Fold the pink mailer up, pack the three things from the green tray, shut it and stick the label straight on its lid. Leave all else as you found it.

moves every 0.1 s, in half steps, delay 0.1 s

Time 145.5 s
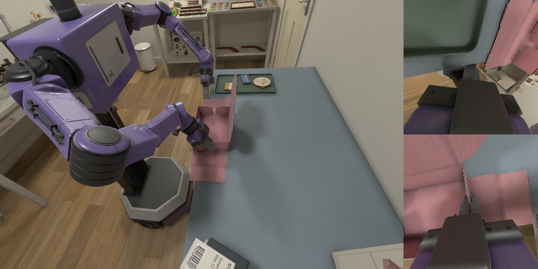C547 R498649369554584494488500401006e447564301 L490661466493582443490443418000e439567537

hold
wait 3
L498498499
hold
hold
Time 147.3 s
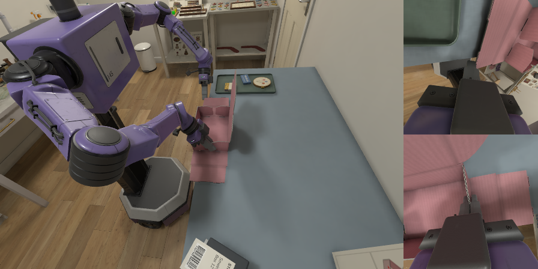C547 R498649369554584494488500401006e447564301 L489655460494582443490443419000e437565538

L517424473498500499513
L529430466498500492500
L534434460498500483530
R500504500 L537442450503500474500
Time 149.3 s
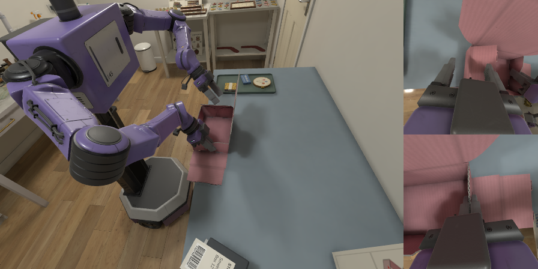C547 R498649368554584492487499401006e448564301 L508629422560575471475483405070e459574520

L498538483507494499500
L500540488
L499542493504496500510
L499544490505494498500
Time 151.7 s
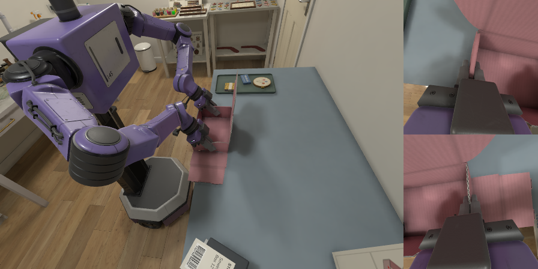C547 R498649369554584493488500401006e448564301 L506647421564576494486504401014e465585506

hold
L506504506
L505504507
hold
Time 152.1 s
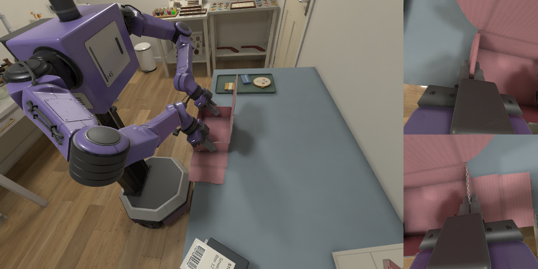C547 R498649369554584493488500401006e448564301 L506647421564576491486500401013e464584507

hold
hold
hold
R499504502502500501524 L506510506
R497498501 L507514504
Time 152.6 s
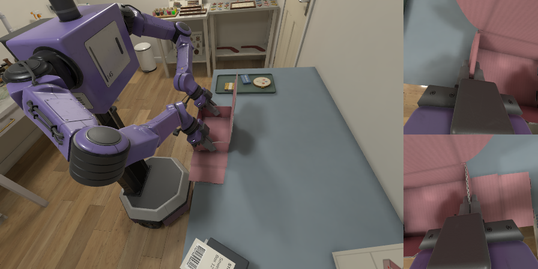C547 R498649369554584493488500401007e448564301 L506647421564576491487500401013e464584507

R496466500 L503518502
R490430501e485470478 L503522502
R486402501500498500500e482460476
R481398494502498504470 L503524502
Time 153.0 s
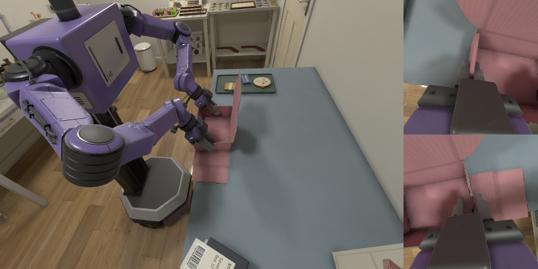C547 R497643369554584494488501401030e447562300 L506647422564576492488500401013e464584507

R466424455518496522500
R451458412536494541500 L503524502499498502500
R439496380553492553500
R435518371561488555500
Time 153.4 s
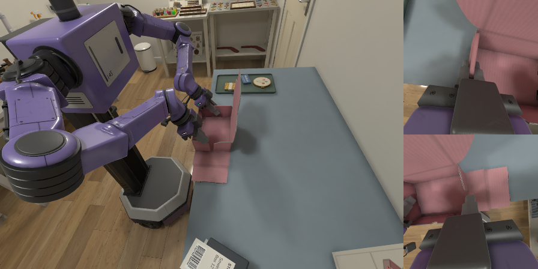C547 R490631361542591504490510401000e436554290 L506647422564576492488500401013e464585507

R438538371564484550500
R442550375562484544500
R447572390556486534500
R455596408549490523500
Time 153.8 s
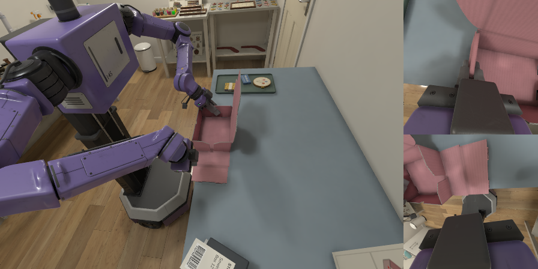C547 R479637340514591538491540409000e408555278 L506647422564576492488500401013e464584507

R473624439537494512500
R489636466522498506500e544540511
R498606487
R502560497503500499500
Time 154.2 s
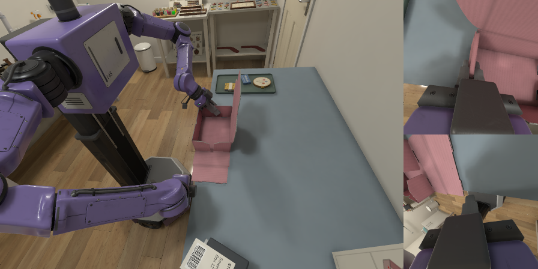C547 R474656330506582557490557419000e407559278 L506647422564576492488500401013e464584507

hold
hold
R504502500
hold
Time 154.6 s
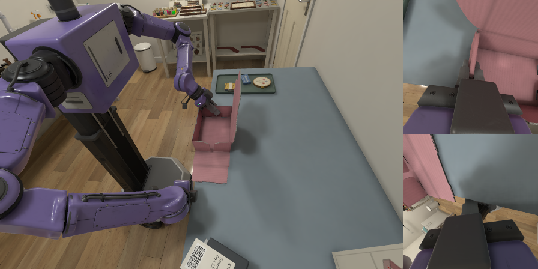C547 R473661330507582557491558419000e410562279 L506647422564576492488500401013e464584507

L502518501
L499512502
L494508503
L485506503
L482508504
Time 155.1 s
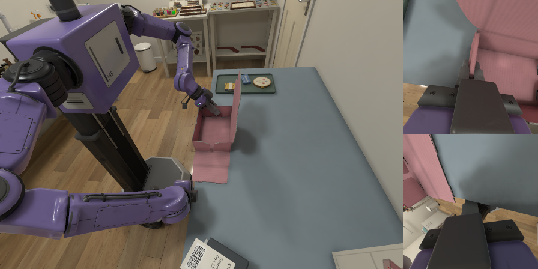C547 R474661330506582557491558419000e410562279 L506647422564576492488500401013e464584507

L482512504
L489516503
L495520502e493510501
R502502501
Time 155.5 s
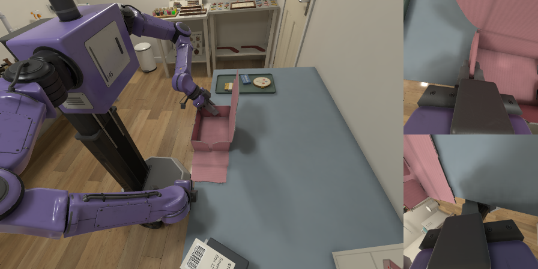C547 R474661330507582557491558419000e410562279 L504647422564576493489500401013e464585507

hold
hold
hold
R504498521
R508492539
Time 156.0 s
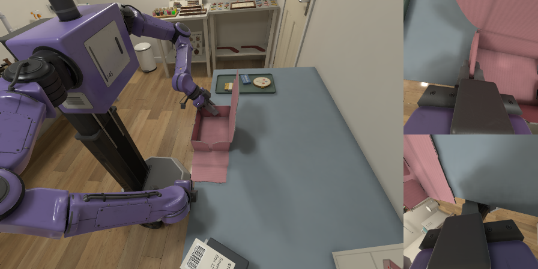C547 R474661330507582557491558419000e410562279 L504647422564576493489500401013e463585508

R509472542
R508452527
R505434516499500502500
R505424512499500502510 L496520500
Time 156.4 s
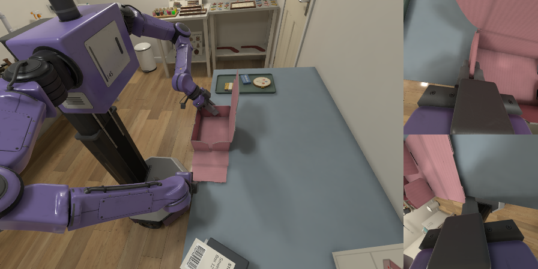C547 R475656335507582557491557419000e410561279 L504647422564576493489500401013e463585508

R515422518500500500508
R527424525501500498515
R542430528499500493500
R550434533497500485528
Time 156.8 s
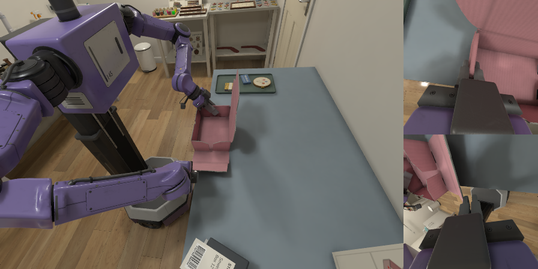C547 R477644338507582556491557418020e407557278 L504647423565576494490500400013e463586507

R555442540490500476500
R558448549484502471517
R557456553479502468500e522494506 L497520498
R559462559479504465518
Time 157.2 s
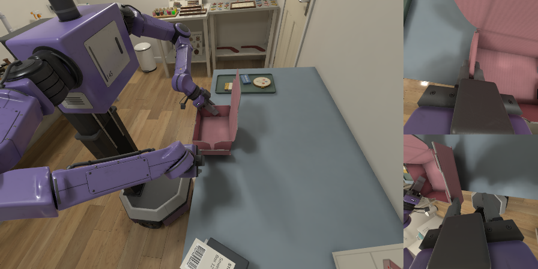C547 R485634344517584551498553415052e408555278 L504648423565576494491500400013e463586507

R560468568479504465500
R560472577478506467500
R549478571478508467500
R539486557479508468500
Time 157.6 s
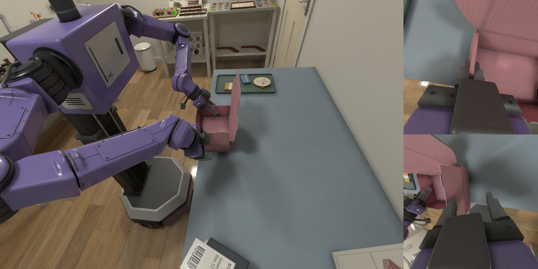C547 R494629355535585540505541409070e416553280 L504648423565576494491500400013e463586507

R529494542479510468500e540510515 Le496504500
R527500534481510469500
R525504533479510468500
R525508533481510469500
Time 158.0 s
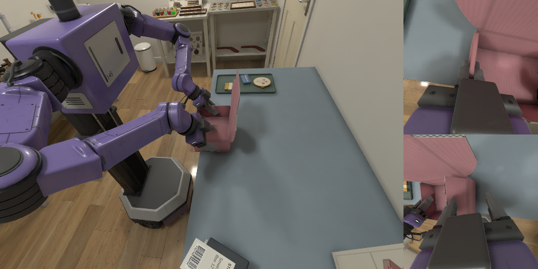C547 R499627363551581528506528404070e424554283 L504648422565576494490500401013e463586507

R523512532483512474500
R522518531483512481500
R517524528484512491500
R509530528488510498500 L497520501
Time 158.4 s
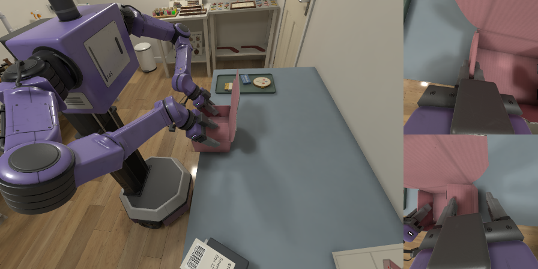C547 R502629368564575516504518402070e432558287 L504648422565576494490500401013e463586507

R505534524490508501500
R504538518
R503542511495504502500
R502544505496504500510
